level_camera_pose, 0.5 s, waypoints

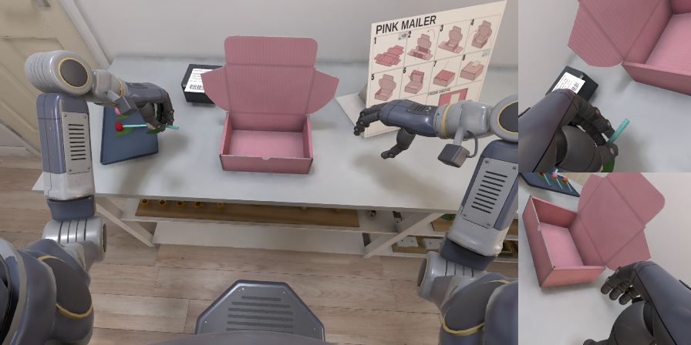R 256 415 343, -13 98 16, -66 -21 72, 62, tips 15 9 124, 21 86 125, 4 85 125, -13 86 122, -27 88 109. L -241 445 426, 1 100 1, -57 1 -82, 3, tips 16 -37 125, 21 -56 126, 4 -53 124, -12 -52 122, -28 -51 110. Base. Camera 563, 0 85 53, 100 0 0
R564604336487598516434479572062t500500500i500500500m500500500r500500500l500500500 L440611356501600501443501418003t500500500i500500500m500500500r500500500l500500500 B500500500

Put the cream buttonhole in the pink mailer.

Rl500499500 L466609355496600507408499460000t500488496i499508497m500501500r500503499
